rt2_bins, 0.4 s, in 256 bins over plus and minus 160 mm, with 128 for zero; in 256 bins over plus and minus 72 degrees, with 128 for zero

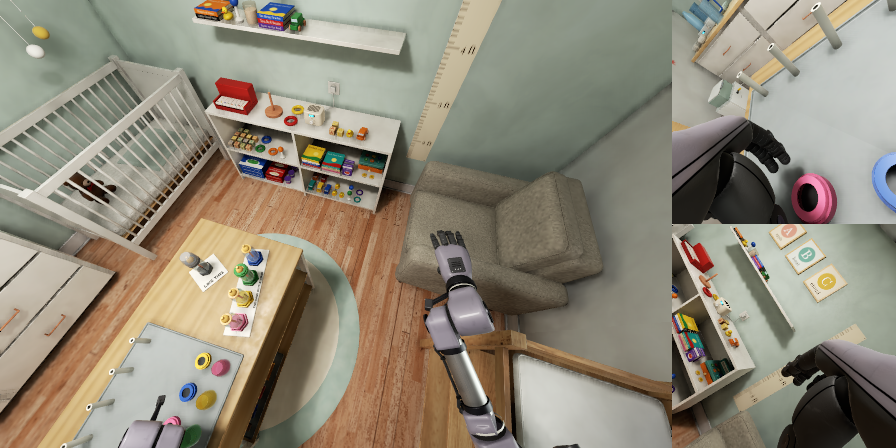R 408 -369 1163, 42 -38 -82, 89 2 45, 96, tips 15 -12 123, 26 105 124, 5 106 125, -16 106 122, -40 102 103. L 103 586 849, -19 -11 -98, -3 -99 12, 67, tips 15 -6 125, 24 -88 126, 5 -88 126, -11 -40 66, -27 -38 59. Base. Camera 224 -12 1800, 48 -9 -87, -19 -98 0

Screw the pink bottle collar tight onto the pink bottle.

0 128 128 128 128 128 128 0 128 128 128 128 128 128 128 128 128 128 128 128 128 128 128 127 129 118 138 112 148 77 128 128 128 128 128 128 128 128 128 128 128 128 128 128 128 128 128 128
